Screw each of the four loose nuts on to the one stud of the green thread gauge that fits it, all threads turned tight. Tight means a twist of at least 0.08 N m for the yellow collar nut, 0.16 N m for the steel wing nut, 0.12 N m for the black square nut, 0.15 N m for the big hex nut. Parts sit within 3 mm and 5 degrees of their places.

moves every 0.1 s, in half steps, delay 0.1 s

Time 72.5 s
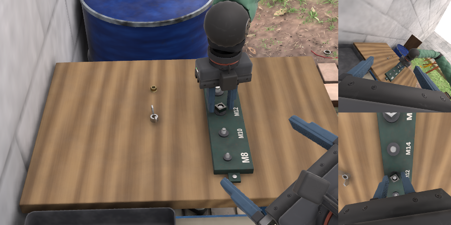C542 R526673445500600500592500540034e582593556 L528609353452523585575461553110e623688256

R502496500500388500500
R502496498500388500500e490502492
R504498499500388500500
R502496498500388500500e491504494
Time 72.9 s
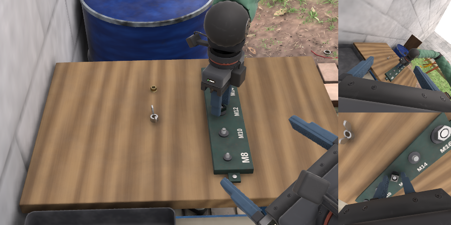C542 R526673445500600500533500594034e582594556 L528609353452523585575461553110e623688256

R502496500500386500500e493502495
R502496498500394500500
R504498497500418500500
R504498499500446500500e493502495
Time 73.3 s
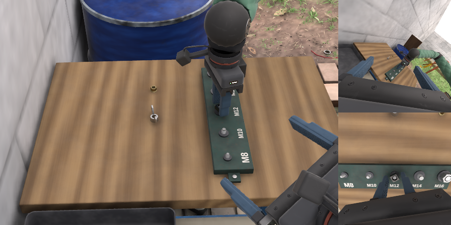C542 R526673445500600500460500591034e582595556 L528609353452523585575461553110e623688256

R502496500500474500500
hold
hold
R502498500500500500466
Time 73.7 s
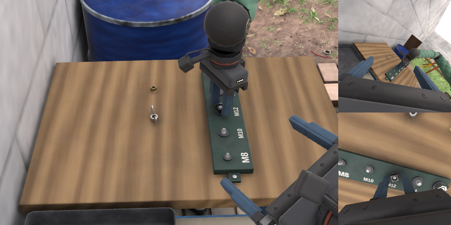C542 R526673445500600500449500586034e582595556 L528609353452523585575461553110e623688256

hold
R504496499
hold
hold
hold
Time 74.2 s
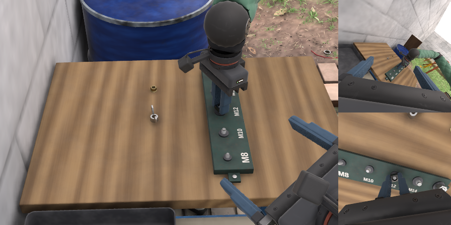C542 R526673445500600500449500586018e582595556 L528609353452523585575461553110e623688256

R504496499500546502500
R504496499500594502500e493496493
R504496499500612500500
R504496499500612500500e490494490
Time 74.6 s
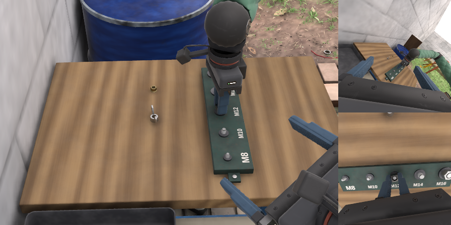C542 R526673445500600500510500599018e582594556 L528609353452523585575461553110e623688256

R504496499500612500500
R504496497500614500500e490498492
R504496497500614500500
R504496497500610500500e490494490
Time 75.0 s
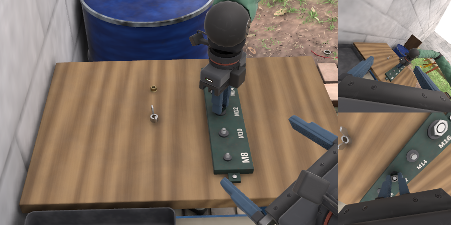C542 R526673445500600500574500567018e582594556 L528609353452523585575461553110e623688256

R504496497500610500500
R504496497500610500500e490494490
R502496498500612500500
R502496498500614500500e490496490
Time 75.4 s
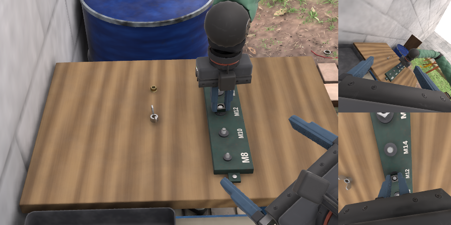C542 R526673445500600500600500490018e582593556 L528609353452523585575461553110e624688256

R502496498500612500500
R502496498500610500500e493494493
R502496498500610500500
R502496498500610500500e490498490
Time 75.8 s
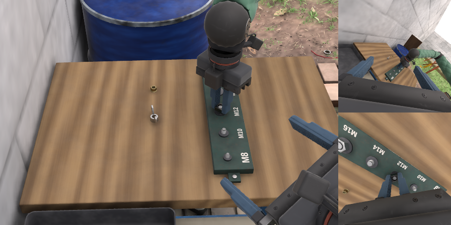C542 R526673445501600500551500414018e582592556 L528609353452523585575461553110e624688256

R502496498500612502500
R502496498500610502500e493496493
R502496498500614500500
R502496498500610500500e490494490
